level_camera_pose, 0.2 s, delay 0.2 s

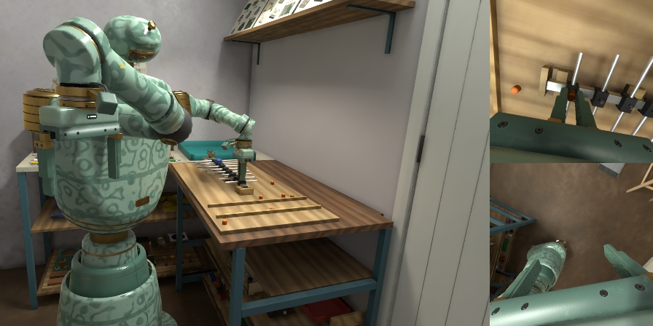R -259 169 540, 0 100 0, -47 0 -89, 110. L 7 365 1317, 0 100 0, -38 0 93, 15. Base. Camera 440, 1 23 97, 100 -6 0
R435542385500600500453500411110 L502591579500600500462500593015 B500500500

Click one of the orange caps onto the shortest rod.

L502590579500600500462500593025
